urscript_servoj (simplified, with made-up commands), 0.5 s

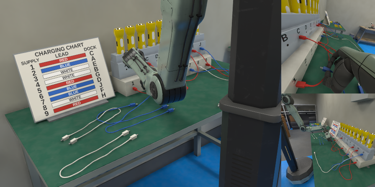R joints 31 14 84 -38 -76 99, 526 -406 49, 36 -20 -91, -49 -87 0, 1, tips 23 41 128, 26 67 130, 8 54 76, -14 52 67. Torso joints 714. Base. Camera -285 631 599, 59 -70 -40, -78 -62 -7
servoj([0.5371, 0.2429, 1.4611, -0.6569, -1.3307, 1.7285])
rq_move(253)
set_thumb([0.023, 0.041, 0.128])
set_index([0.026, 0.067, 0.130])
set_middle([0.008, 0.054, 0.076])
set_ring([-0.014, 0.052, 0.067])
set_torso([0.714])
set_base([0.000, 0.000, 0.0000])

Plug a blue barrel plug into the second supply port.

servoj([0.5859, 0.3464, 1.2384, -0.6170, -1.1152, 1.6586])
rq_move(255)
set_thumb([0.026, 0.061, 0.117])
set_index([0.028, 0.050, 0.118])
set_middle([0.008, 0.054, 0.075])
set_base([0.000, 0.000, 0.0001])
